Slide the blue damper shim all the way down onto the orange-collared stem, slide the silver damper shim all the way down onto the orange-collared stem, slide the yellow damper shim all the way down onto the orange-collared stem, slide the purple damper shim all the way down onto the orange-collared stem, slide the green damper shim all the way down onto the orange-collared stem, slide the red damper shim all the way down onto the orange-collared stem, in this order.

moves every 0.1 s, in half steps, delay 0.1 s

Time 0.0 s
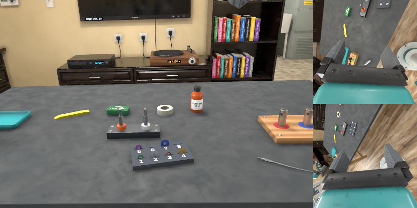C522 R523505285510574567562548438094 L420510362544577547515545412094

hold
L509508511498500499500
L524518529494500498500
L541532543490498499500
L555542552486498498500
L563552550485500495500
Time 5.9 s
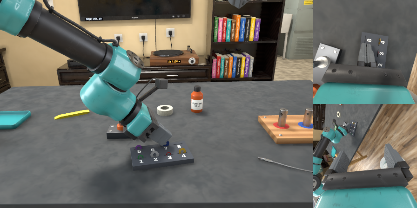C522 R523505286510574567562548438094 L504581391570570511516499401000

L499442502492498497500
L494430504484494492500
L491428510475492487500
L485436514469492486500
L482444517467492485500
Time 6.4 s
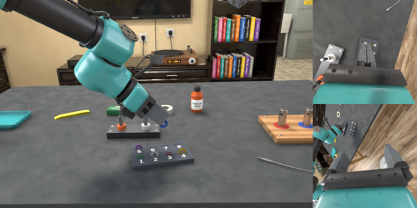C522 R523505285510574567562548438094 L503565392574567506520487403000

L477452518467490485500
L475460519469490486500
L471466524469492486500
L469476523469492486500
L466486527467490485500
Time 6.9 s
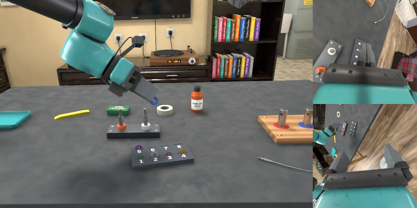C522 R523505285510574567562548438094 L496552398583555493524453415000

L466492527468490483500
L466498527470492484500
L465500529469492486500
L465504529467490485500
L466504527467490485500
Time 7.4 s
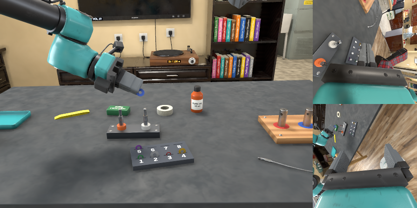C522 R523505285510574567562548438094 L487551405590542487523429434000

L464508526469490486500
L467514523470490484500
L470516522470492484500
L472518520469492486500
L474522521469490486500
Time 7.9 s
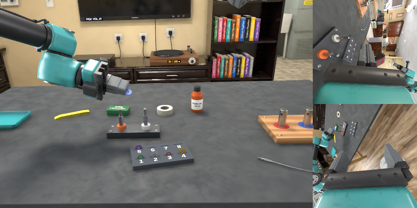C522 R523505285510574567562548438094 L477554412597522486515408463000

L477522518469490486500
L480524515467490485500
L484524510469490486500
L489526507473492487500
L494524504478494489500
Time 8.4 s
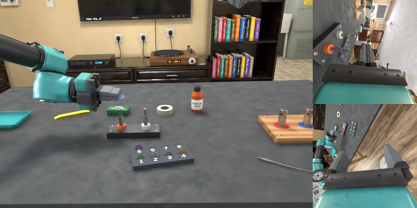C522 R523505285510574567562548438094 L472560416599505491505400492000

L497516503
hold
L501500498500500500500
hold
hold
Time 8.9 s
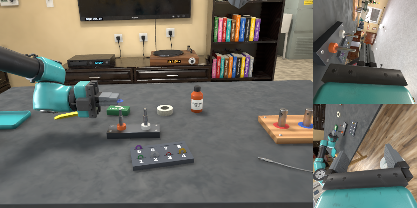C522 R523505285510574567562548438094 L471563416600501493501400499000

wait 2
L500502500
L500508500
L500512500
L501512498498500499500
L499510497
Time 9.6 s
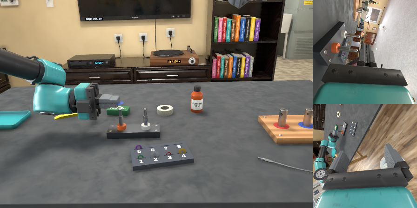C522 R523505285510574567562548438094 L471565416600501493501400500000

L498510499
L499510502
L500512500
L500508500
L500504500
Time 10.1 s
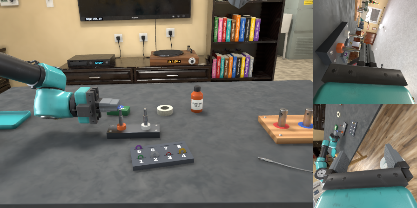C522 R523505285510574567562548438094 L471567416600501493501400500000

hold
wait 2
L500502500
L500504500
L500504500
L500504500
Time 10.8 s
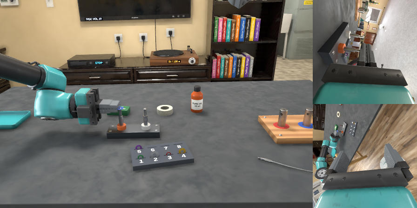C522 R523505285510574567562548438094 L471568416600501493501400500000

hold
L500504500
L500504500
L500506500
L500506500
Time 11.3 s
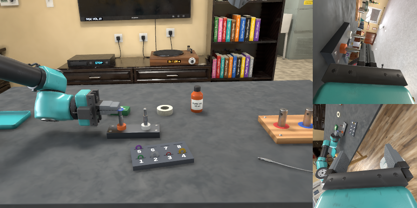C522 R523505285510574567562548438094 L471569416600501493501400500000

L500508500
L500506500
hold
hold
L500500500500500500510
L500500500500500500507
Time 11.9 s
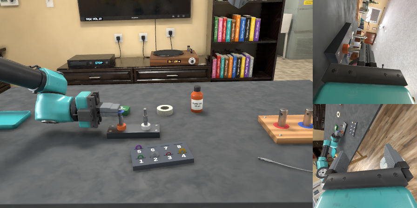C522 R523505285510574567562548438094 L471571416600501493501400500000

hold
hold
hold
L496500501
L489500501
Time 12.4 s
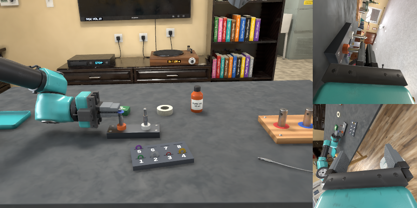C522 R523505285510574567562548438094 L471571416600501493501400500004

L489498501
L493494502
L496490501
L498490499
L500488500500500500508
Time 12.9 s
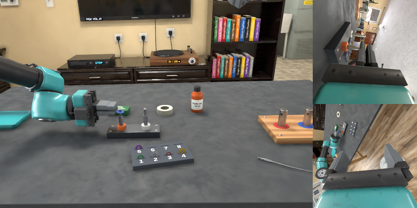C522 R523505285510574567562548438094 L469569416600501493501400500004

L502488501
L500488500
L502490501
L504492499
L509498499
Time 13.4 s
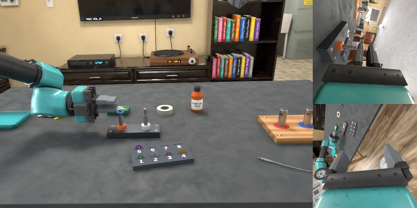C522 R523505285510574567562548438094 L470566416600501493501400500012

L511500499
L509502499
L504504499
L502508501
L500510500
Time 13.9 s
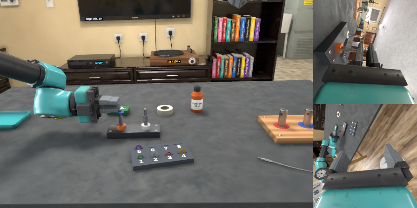C522 R523505285510574567562548438094 L471567416600501493501400500012

L500512500
L500512500
L500510500
L500508500
L500506500
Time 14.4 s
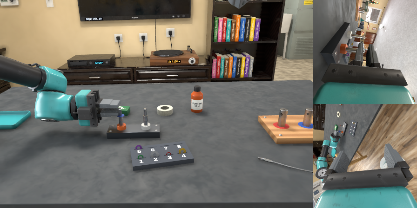C522 R523505285510574567562548438094 L471569416600501493501400500012

L500506500
hold
hold
L498498499
L496490501502500501500
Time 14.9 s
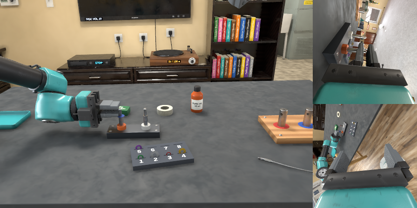C522 R523505285510574567562548438094 L471570416600501493501400500012

L485478501506500502500
L477468501511502506500
L484462499518506510500
L500460494527510513518
L511462487531510514500
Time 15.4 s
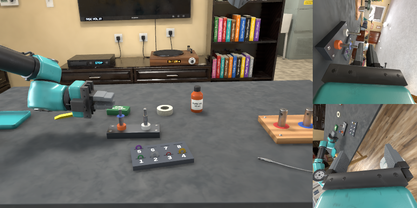C522 R523505286510574567562548438094 L468561416599508489507401486012

L514466482531510514500
L516470476533510515500
L518474470533510515500
L521478469531510514500
L524482466530510516500
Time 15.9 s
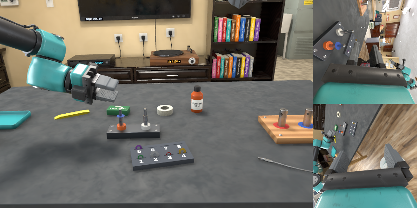C522 R523505285510574567562548438094 L473554409596526485517412456030

L525488462530508516500
L526492460531508514500
L528496459531510514500
L528498459530510516500
L527500456532510517500
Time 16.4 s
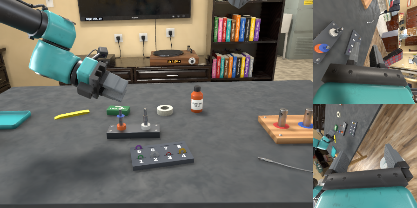C522 R523505286510574567562548438094 L479552399590541487523429433030

L527508456533510515500
L526516458531510514500
L526526460531510514500
L525532462533510515500
L524540466532508517500
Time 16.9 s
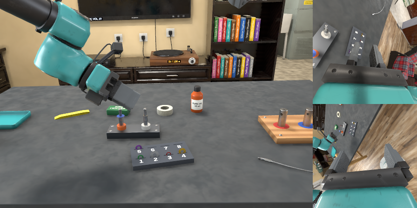C522 R523505285510574567562548438094 L487556388582556494524456413030

L521544469530508516500
L518548470531510514500
L514550475531510514500
L513550481531508514500
L508552488525506513500
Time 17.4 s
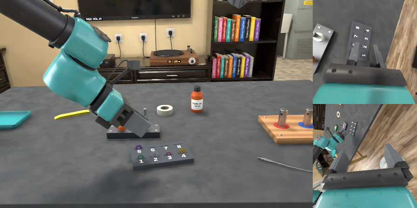C522 R523505285510574567562548438094 L492569380573568506520487403030

L504552493518506510500
L501532496509504505500
hold
hold
L500500500
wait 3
L510510501500500500484
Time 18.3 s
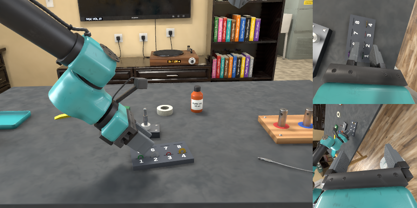C522 R523505285510574567562548438094 L492577379570571511517499401030

L518518504
L520520502
L516516503
L512512502
L508506503
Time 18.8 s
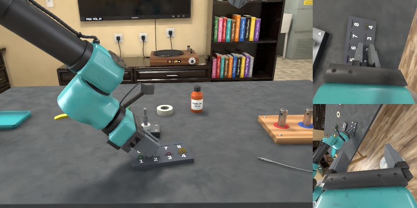C522 R523505285510574567562548438094 L497581379570571511516499401014

L504504501
hold
hold
hold
L500500500500498500486
hold
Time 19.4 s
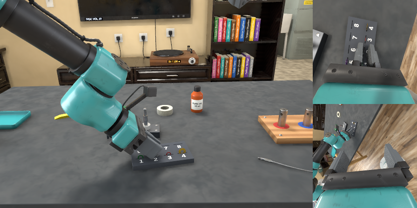C522 R523505285510574567562548438094 L497582379570571511517499401014

hold
hold
hold
hold
L500492500
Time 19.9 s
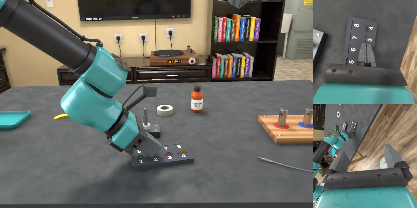C522 R523505285510574567562548438094 L497582379570571512517499402000

L500482500
L500460500498500499500
L499442502493498496500
L496430507484496492500
L492432512472492489500
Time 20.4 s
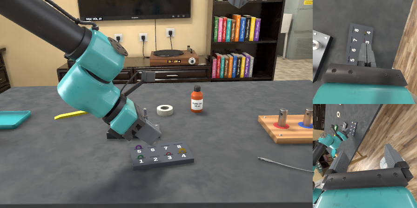C522 R523505286510574567562548438094 L497570380572569508519492402000

L488436517469490486500
L484446522470490484500
L483452526468492483500
L480462529467492485500
L476468534467490485500
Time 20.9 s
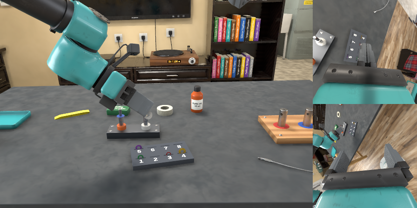C522 R523505285510574567562548438094 L493557385580560497524464410000

L476476534469490486500
L475484538470492484500
L473492537470492484500
L472498539467490485500
L472500539469490486500
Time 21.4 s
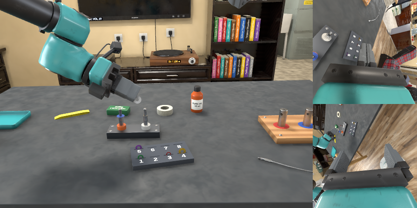C522 R523505285510574567562548438094 L486552395588546489524436427000

L472504539470490484500
L472506539470490484500
L473510537469492486500
L473514537467492485500
L476516534468490483500
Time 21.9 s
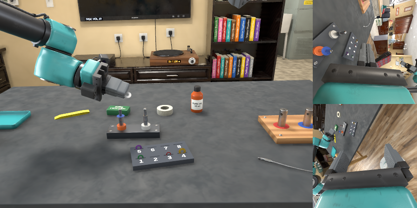C522 R523505285510574567562548438094 L479553406594530485519414452000

L477520530470490484500
L478524529469490486500
L481526525469490486500
L485524520469490486500
L488528517469490486500
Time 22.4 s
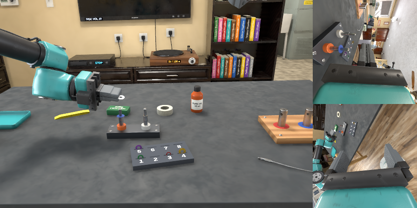C522 R523505285510574567562548438094 L472560414599510489508402484000

L492528510473492487500
L496530505478494489500
L497522503
L500516500
L500510500500500500500
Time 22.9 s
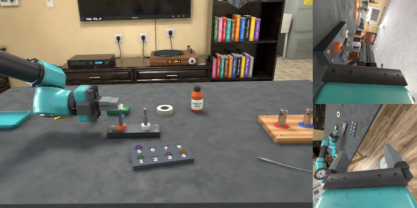C522 R523505285510574567562548438094 L471566416600501493501400499000

L500510500
L500506500
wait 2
L500502500
L500504500
L500504500
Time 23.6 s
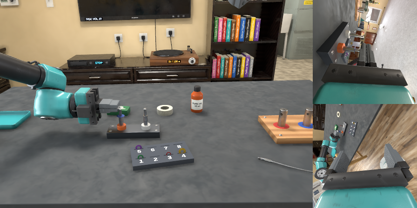C522 R523505285510574567562548438094 L471568416600501493501400500000

L500504500
L500504500
L500504500
L500504500
L500506500
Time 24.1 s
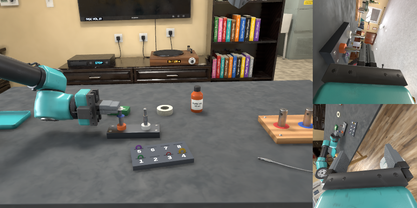C522 R523505285510574567562548438094 L471569416600501493501400500000

L500508500
L500510500
L500506500
hold
hold
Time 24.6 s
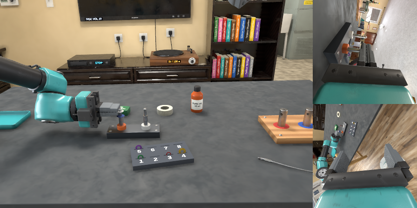C522 R523505285510574567562548438094 L471571416600501493501400500000

hold
L500500500500500500510
L500500500500500500507
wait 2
L498500499
L494500500
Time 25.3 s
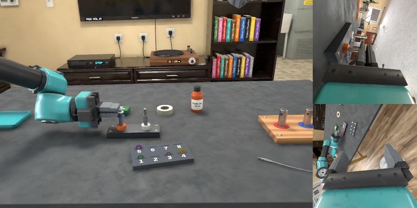C522 R523505285510574567562548438094 L471571416600501493501400500004

L489498501
L491496501
L496492501
L497490501
L500488500500500500508
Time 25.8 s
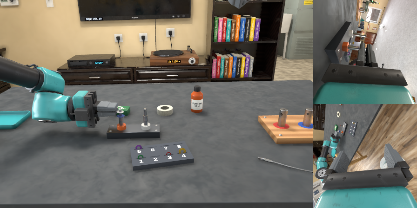C522 R523505285510574567562548438094 L469570416600501493501400500004

L500488500
L500488500
L500488500
L504492499
L509496499
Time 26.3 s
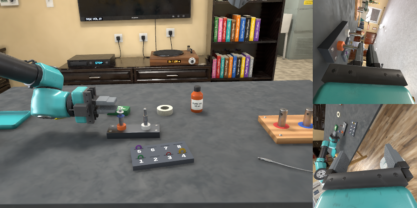C522 R523505285510574567562548438094 L469567416600501493501400500012

L511500499
L509502499
L504506499
L502508501
L500510500
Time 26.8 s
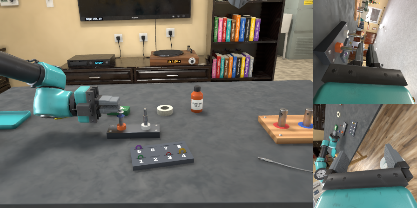C522 R523505285510574567562548438094 L471567416600501493501400500012

L500510500
L500510500
L500510500
L500508500
L500506500
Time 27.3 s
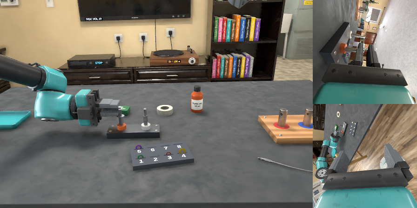C522 R523505285510574567562548438094 L471569416600501493501400500012

L500504500
L500504500
hold
hold
L497498501
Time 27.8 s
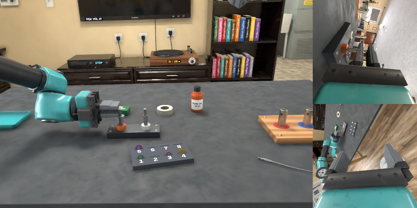C522 R523505285510574567562548438094 L471570416600501493501400500011

L496490501
L485478501506500502500
L477468501511502506500
L485462499518506510500
L504460493527510513518
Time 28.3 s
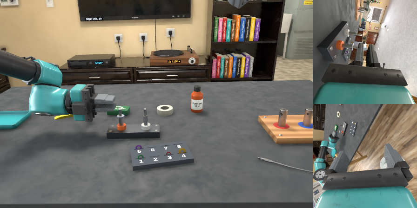C522 R523505286510574567562548438094 L468564416599506491505400492012

L516462489531510514500
L520466483531510514500
L526470479533510515500
L534472473533510515500
L537478470531508514500
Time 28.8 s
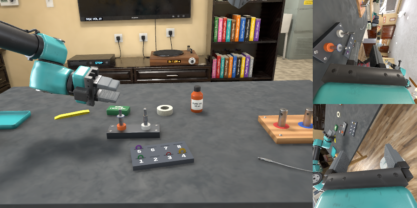C522 R523505285510574567562548438094 L474555411596523486516409461030

L540484469531508514500
L543488466530510516500
L546492463530510516500
L546496463533510515500
L547498461533510515500
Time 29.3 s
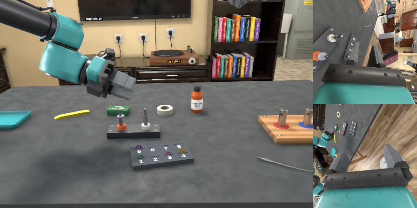C522 R523505285510574567562548438094 L486552401591540487523427435030

L547500461531508514500
L547506461531508514500
L546518463530510516500
L544526464530510516500
L541534465531508514500
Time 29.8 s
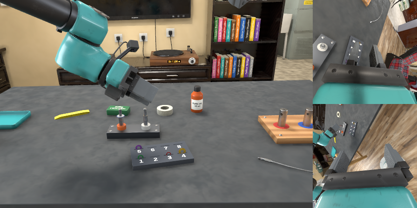C522 R523505285510574567562548438094 L497554392584554492524451417030

L538540466531508514500
L535546471531510514500
L530548474533510515500
L524550478533508515500
L521548482531508514500
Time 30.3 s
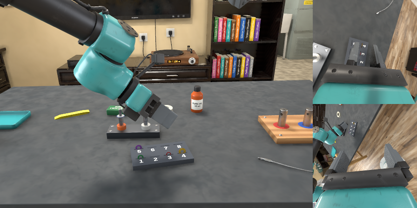C522 R523505285510574567562548438094 L508568383574567505520485403030

L512552489523506512500
L507552492518506510500
L501534498511502506500
hold
L500500500500500500500
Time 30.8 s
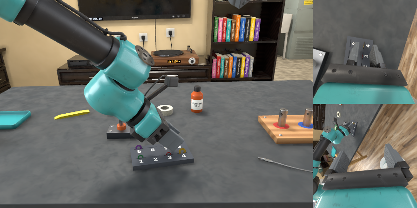C522 R523505285510574567562548438094 L509577382570571512517500402030

hold
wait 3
L508510503500500500484
L518518504
L520520502
L516516503
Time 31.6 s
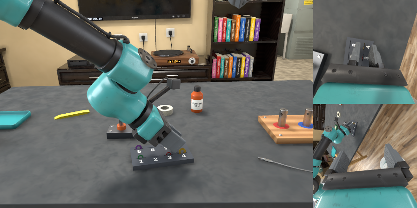C522 R523505286510574567562548438094 L511579382570571512517499401020

L511512504
L508506503
L504504499
hold
L500502500
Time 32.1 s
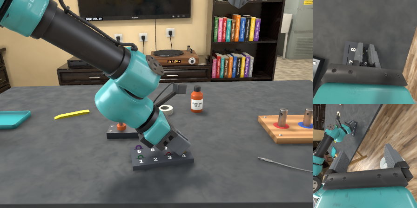C522 R523505285510574567562548438094 L514582382570571512517499401014

hold
hold
hold
L500500500500500500486
hold
hold
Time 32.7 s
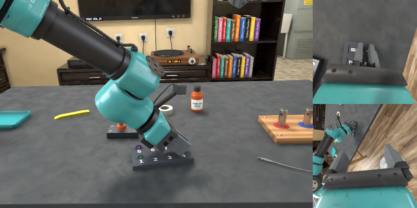C522 R523505285510574567562548438094 L514582382570571512517499401005

hold
hold
hold
hold
hold
L500492500
